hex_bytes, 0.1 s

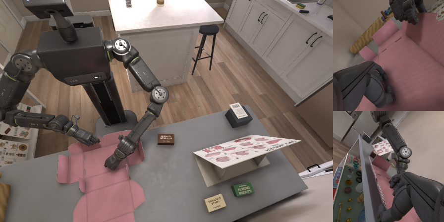R -348 826 316, 35 93 -13, 86 -38 -33, 30, tips 16 9 92, 13 67 92, 5 37 62, -8 34 55, -18 33 50. L -233 872 209, 0 100 -1, 84 1 54, 4, tips 14 -28 86, 15 -53 87, 5 -36 60, -8 -34 53, -18 -33 48. Base. Camera 1689, 6 84 55, 100 -7 0

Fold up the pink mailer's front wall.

77686780C7FD7E6844BF380583F7FA8077C17ED8008007E58018007EB7FE8007E9800800800800800800D75800800800800800800800800800800800800800800800800800800
